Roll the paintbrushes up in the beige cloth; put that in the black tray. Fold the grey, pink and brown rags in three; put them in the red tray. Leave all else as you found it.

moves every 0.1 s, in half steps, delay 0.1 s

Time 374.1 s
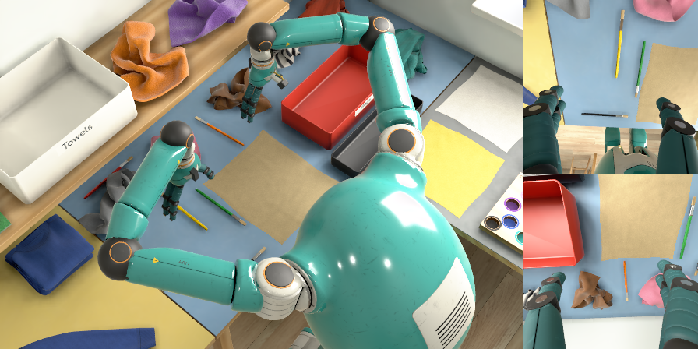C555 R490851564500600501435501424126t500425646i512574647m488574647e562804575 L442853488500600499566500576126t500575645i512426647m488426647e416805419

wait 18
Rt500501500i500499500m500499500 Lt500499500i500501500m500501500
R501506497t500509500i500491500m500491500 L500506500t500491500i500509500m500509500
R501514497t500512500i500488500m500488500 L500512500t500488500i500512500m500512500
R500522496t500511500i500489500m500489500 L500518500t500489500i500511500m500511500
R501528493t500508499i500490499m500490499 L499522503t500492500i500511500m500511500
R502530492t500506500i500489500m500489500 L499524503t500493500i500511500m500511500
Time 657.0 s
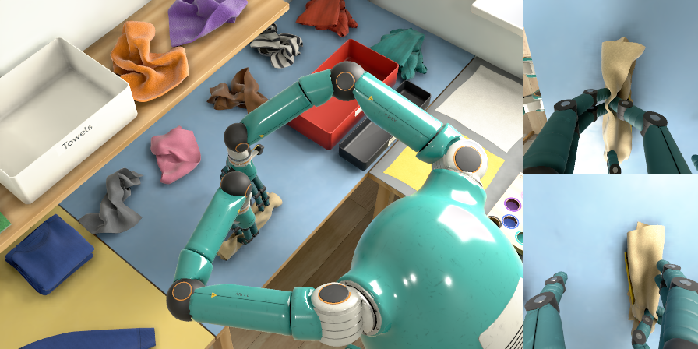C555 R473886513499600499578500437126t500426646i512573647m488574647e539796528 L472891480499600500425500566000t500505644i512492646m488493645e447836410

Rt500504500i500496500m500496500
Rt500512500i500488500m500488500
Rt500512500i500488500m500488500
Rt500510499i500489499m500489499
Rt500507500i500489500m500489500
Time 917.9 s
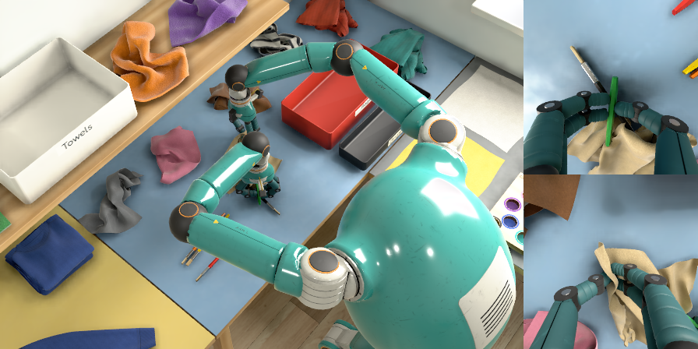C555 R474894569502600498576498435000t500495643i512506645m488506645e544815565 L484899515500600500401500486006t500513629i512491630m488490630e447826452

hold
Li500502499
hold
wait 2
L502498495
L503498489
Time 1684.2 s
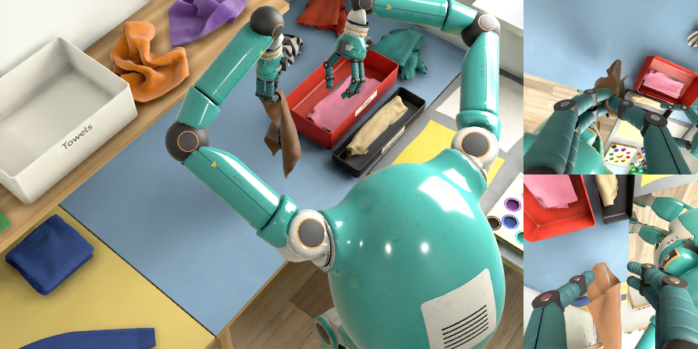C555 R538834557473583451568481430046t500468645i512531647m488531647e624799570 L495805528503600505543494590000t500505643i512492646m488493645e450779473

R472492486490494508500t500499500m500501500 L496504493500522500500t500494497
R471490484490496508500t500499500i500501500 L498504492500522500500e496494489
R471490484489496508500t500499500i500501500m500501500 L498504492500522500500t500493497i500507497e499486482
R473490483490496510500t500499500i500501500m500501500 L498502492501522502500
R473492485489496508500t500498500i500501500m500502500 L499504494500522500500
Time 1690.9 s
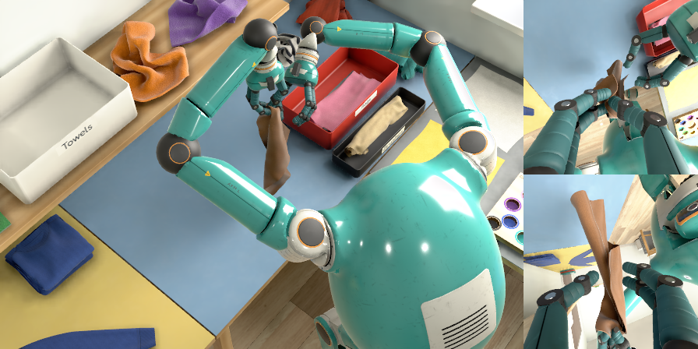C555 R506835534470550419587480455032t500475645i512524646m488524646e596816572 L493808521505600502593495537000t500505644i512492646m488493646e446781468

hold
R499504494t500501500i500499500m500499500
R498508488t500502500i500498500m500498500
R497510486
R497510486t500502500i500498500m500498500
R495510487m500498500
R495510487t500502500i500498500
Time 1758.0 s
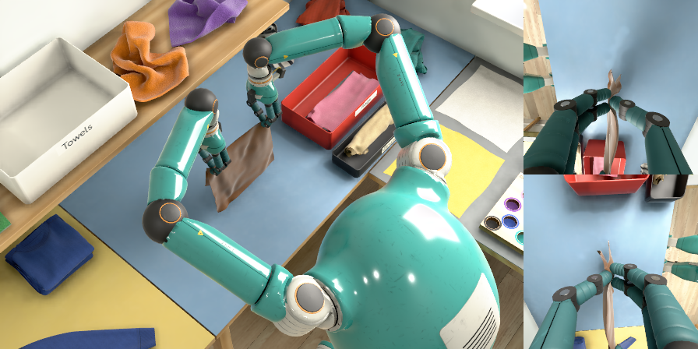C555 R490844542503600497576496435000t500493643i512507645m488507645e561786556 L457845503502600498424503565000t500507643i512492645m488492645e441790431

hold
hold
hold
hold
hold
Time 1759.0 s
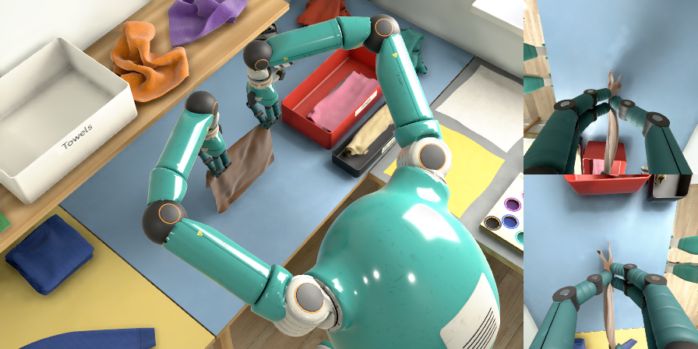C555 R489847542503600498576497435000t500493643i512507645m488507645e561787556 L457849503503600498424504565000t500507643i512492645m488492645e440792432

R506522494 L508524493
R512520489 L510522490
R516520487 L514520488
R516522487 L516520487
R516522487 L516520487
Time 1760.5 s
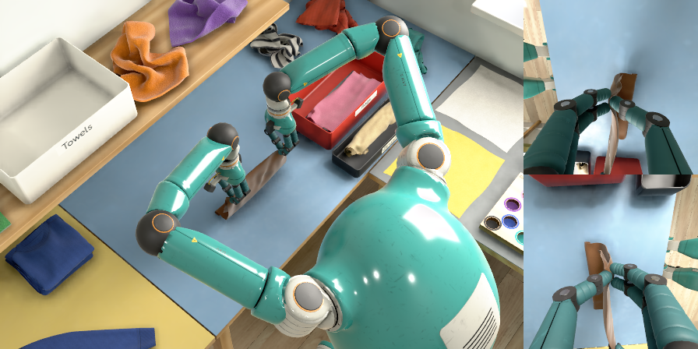C555 R501865532503600498576497435000t500493643i512507645m488507645e567791560 L469866493503600498424504565000t500507643i512492645m488492645e436796428

R516518487 L516520487
R517520486 L516520487
R517520486 L516520487
R516522487 L516520487
R516522487 L514520488
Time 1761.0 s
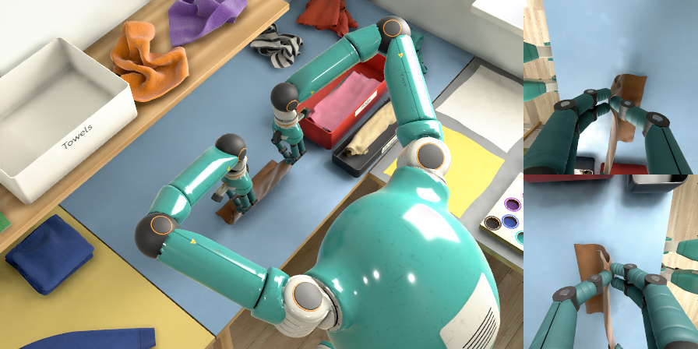C555 R506870528502600498576497435000t500493643i512507645m488507645e568792561 L473871490503600498424504565000t500507643i512492645m488492645e436798427

R516522487 L514520488
R510522490498502496500 L511520492496500497500
R504522495494500494500 L504522495494502494500
R496524502491500491500 L495524503492500490500
R490524508490500490500 L490524508492500489500
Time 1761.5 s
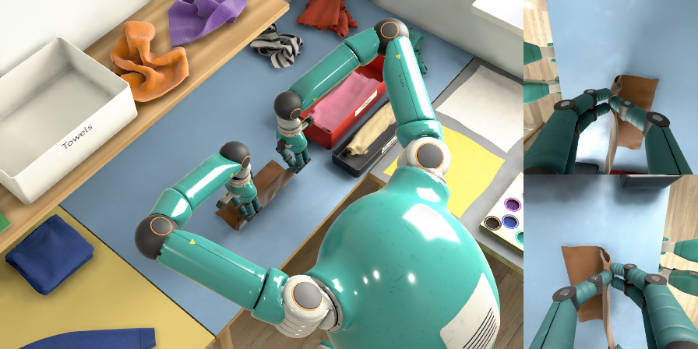C555 R508876526506600494575492435000t500493643i512507645m488507645e567795562 L475877488507600494425509565000t500507643i512492645m488492645e435801428

R484522513492500490500 L486522512492500490500
R484520516493500492500 L484522516493500492500
R484520516494500494500 L484520516494500494500
R483522514497500495500 L483520514495500496500
R483520514498500496500 L483518514496500497500
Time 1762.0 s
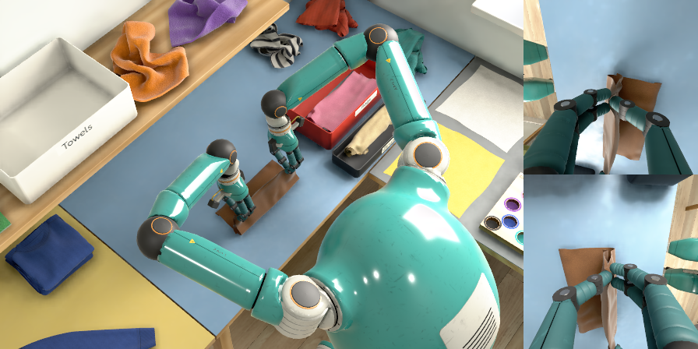C555 R504882530514598489574482435000t500493643i512507645m488507645e561800562 L471883492514598488426518564000t500507643i512492645m488492645e435807432

R483520514 L483518514
R484518516497500499500 L483518514499500498500
R483518514 L484516516499500498500
R481518515e482508496 L484516516
R480516518e481504494 L483516514
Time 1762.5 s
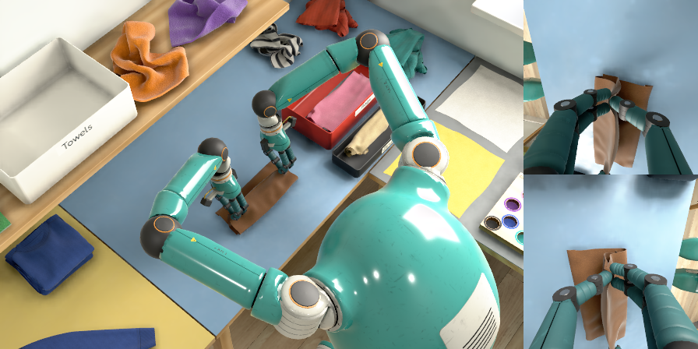C555 R499887534515598487574480436000t500493643i512507645m488507645e557803561 L466888496516598486426521564000t500507643i512492645m488492645e435811435

R482514517 L483514514
R481514515 L484514516
R479514516 L482514517
R481516515503500501500 L481516515501500502500
R484512513 L486512512
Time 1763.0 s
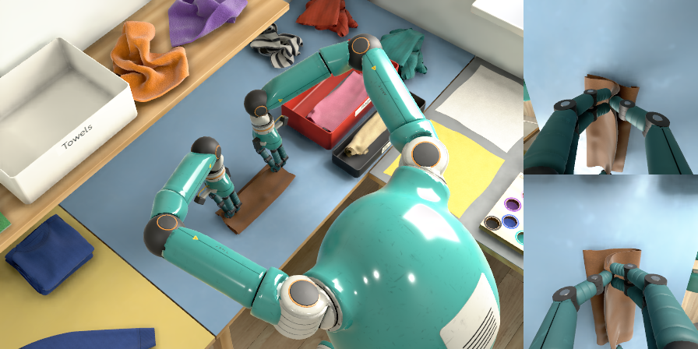C555 R494891538515598487574480436000t500493643i512507645m488507645e552806560 L461892500515598487426520564000t500507643i512492645m488492645e436815437

R490508510501500502500 L491508509
R496504505 L494504506501500502500
R499502503501500502500
hold
R500500500
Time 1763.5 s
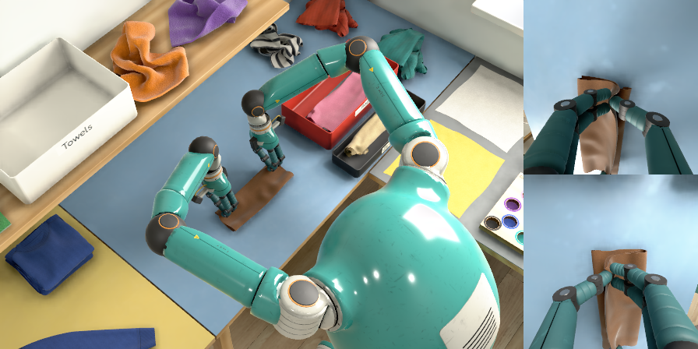C555 R492892540514598488574482436000t500493643i512507645m488507645e551807560 L460893501514598487426519564000t500507643i512492645m488492645e437815438

hold
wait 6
R503488496 L503488496503500501500
R506476494501500502500 L506476494
R510460490502500504500 L508462493504500503500
R512450489505500504500 L511452492505500504500
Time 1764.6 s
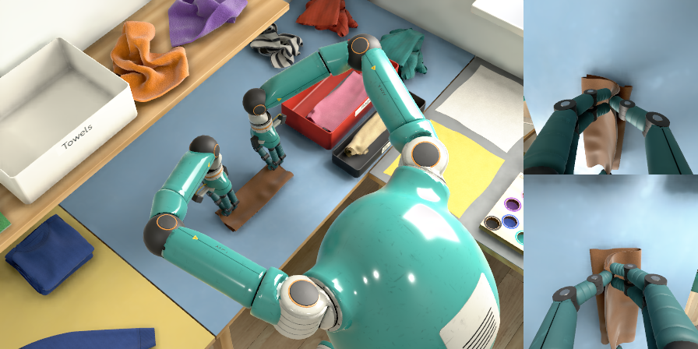C555 R493888538513599489575483436000t500493643i512507645m488507645e554804560 L461888500513598489426517565000t500507643i512492645m488492645e436812436

R512444489 L509444491506500506500
R510444490504500503500 L509444491503500505500
R508444493502500504500 L506444494502500504500e504460486
R505444497502500504500 L504444498502500504500
R504444498504500503500 L503444496502500504500
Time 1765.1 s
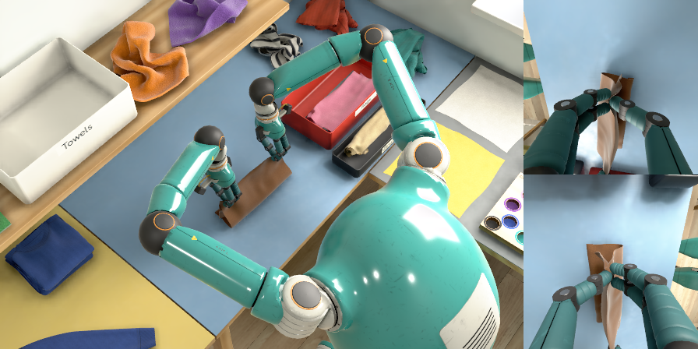C555 R496872536509599492575488435000t500493643i512507645m488507645e560796560 L463873498509599493425511565000t500507643i512492645m488492645e436802432

R501442497504500503500e514468492 L503442496504500503500
R501442497502500504500 L503442496504500503500
R501442497502500504500 L503444496502500504500t500494497
R502444499504500503500 L502444499502500504500
R501444502 L498442501
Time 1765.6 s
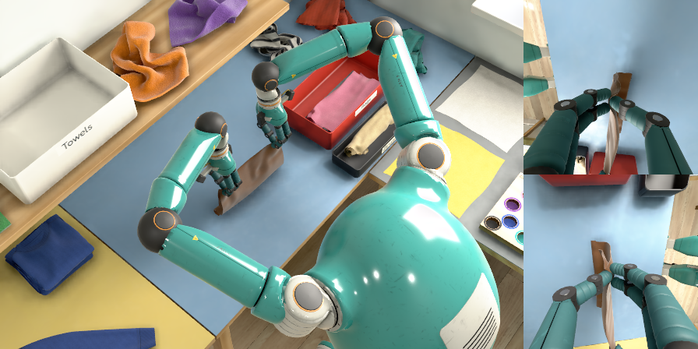C555 R496857536505600495575493435000t500493643i512507645m488507645e564789558 L463857498506600496425507565000t500507643i512492645m488492645e438794429

R498444501501500502500 L498444501501500502500
R496442502 L497444504
R497444504501500502500 L497444504501500502500
R496444502e502474487 L497442504
R496444502503500501500 L496442502501500502500
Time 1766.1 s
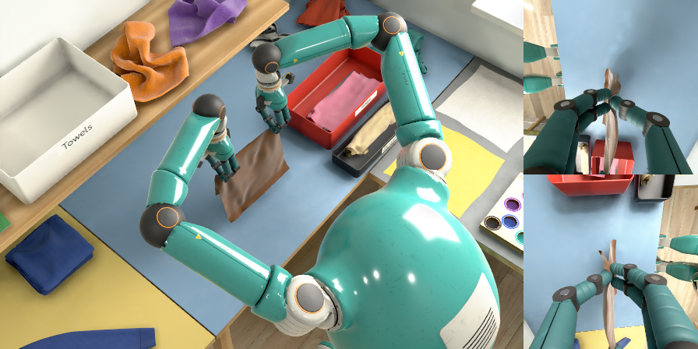C555 R495841537504600496575494434000t500493643i512507645m488507645e565784556 L462842499504600497425505565000t500507643i512492645m488492645e440788429

R496442502 L498444501501500502500
R496444502 L498444501501500502500
R495446503501500502500 L496444502
R496456502 L496456502501500502500
R498468501 L498470501
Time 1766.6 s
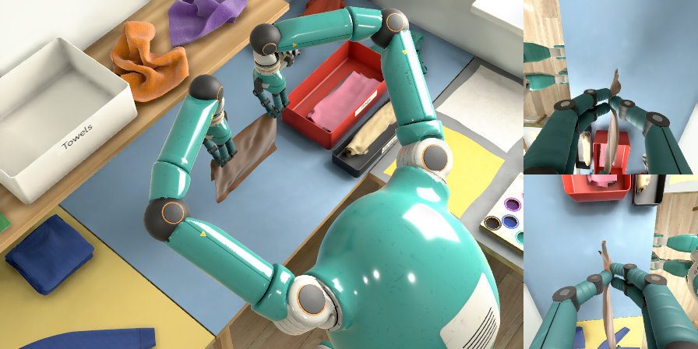C555 R494827537503600497575496434000t500493643i512507645m488507645e565779553 L461827499503600498425504565000t500507643i512492645m488492645e443782429

R498482501 L498484501
L500494500
hold
hold
hold
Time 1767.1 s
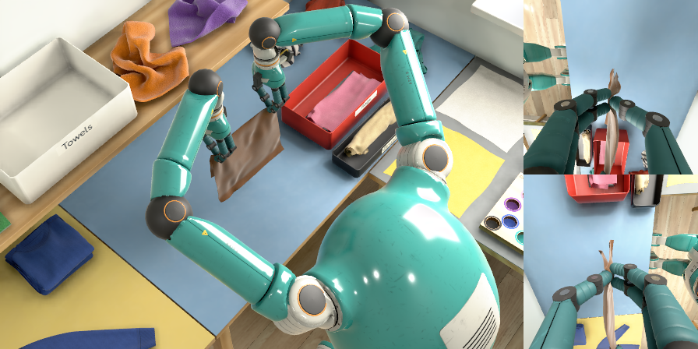C555 R494825537503600498575496434000t500493643i512507645m488507645e564778553 L461825499503600498425503565000t500507643i512492645m488492645e444781429

hold
B501497492
B504492478
B507486461
L501502506500500500500 B509481447
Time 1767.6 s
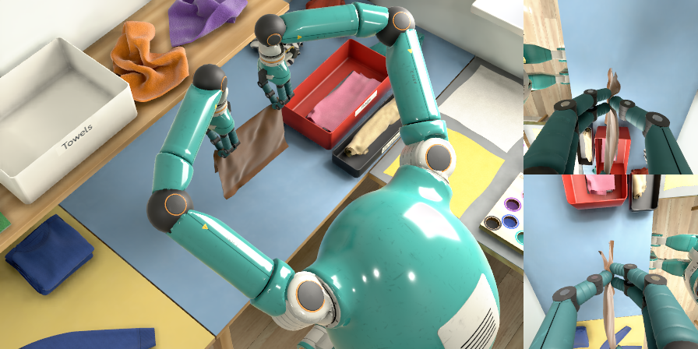C555 R502825544503600498571496430000t500493643i512507645m488507645e573778556 L467825508503600498429503570000t500507643i512492645m488492645e445781439

B510477438
R503500501 B511476432
B511476432
B510477435
B509480444
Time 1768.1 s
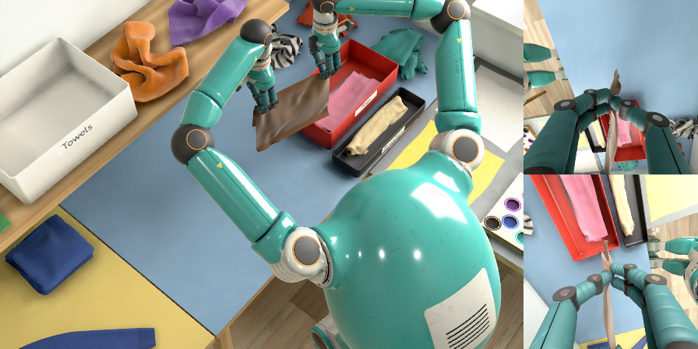C555 R537825569502600497552496415000t500493643i512507645m488507645e609778562 L494825543502600497448503585000t500507643i512492645m488492645e456781481

L501498497 B507484456
B504490472
hold
hold
hold
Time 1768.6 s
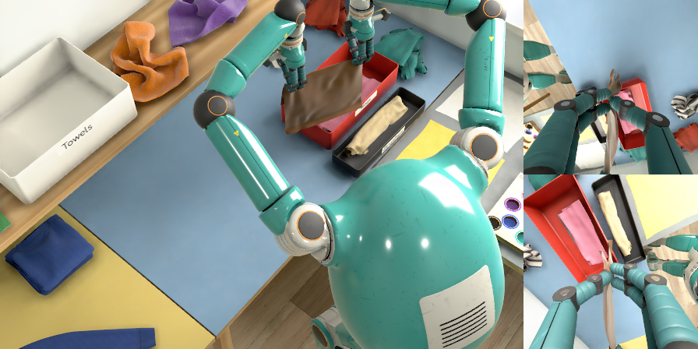C555 R552825575502600496544496410000t500493643i512507645m488507645e622778562 L506825553502600497456503590000t500507643i512492645m488492645e463781495

hold
hold
hold
hold
hold
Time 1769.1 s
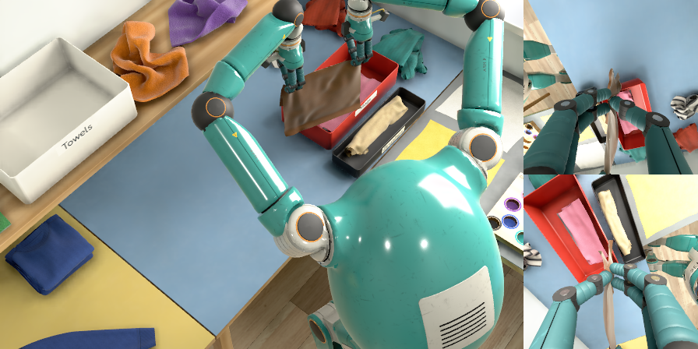C555 R551825575502600497544496410000t500493643i512507645m488507645e622778562 L506825553502600497456503590000t500507643i512492645m488492645e463781495

hold
hold
hold
hold
hold
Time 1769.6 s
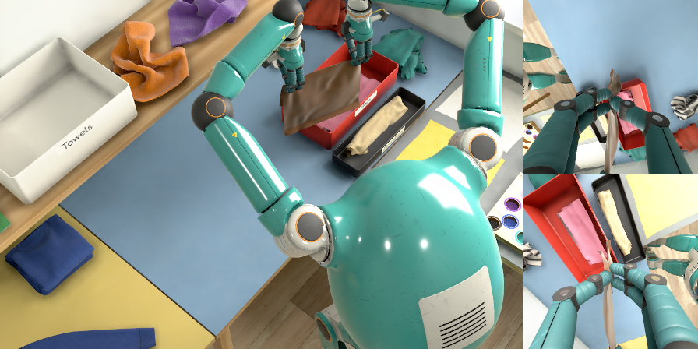C555 R551825575502600497544496410000t500493643i512507645m488507645e622778562 L506825553502600497456503590000t500507643i512492645m488492645e463781495

hold
hold
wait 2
R502500508500498500500 L503500505500498500500
R504500516500496500500 L508500510500496500500
R504502525500494500500 L511502517500494500500
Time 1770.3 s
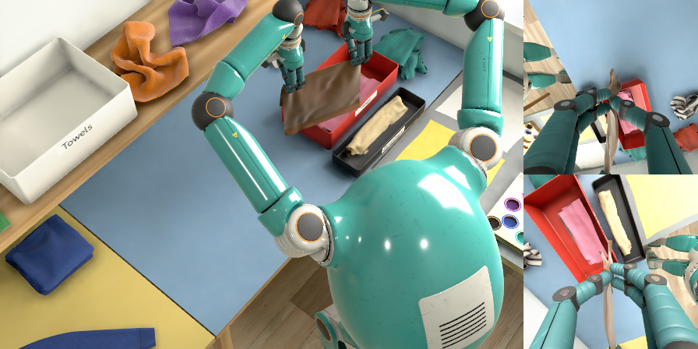C555 R552825576502600497545496411000t500493643i512507645m488507645e622779563 L507825553502600497455503589000t500507643i512492645m488492645e464781495

R506502531500492500500 L513502520500492500500
R508500535500492500500 L514502522500492500500
R508500535500492500500 L517500523500492500500
R508502535503492501500 L517500523500492500500
R508502535503492501500 L514502522500492500500
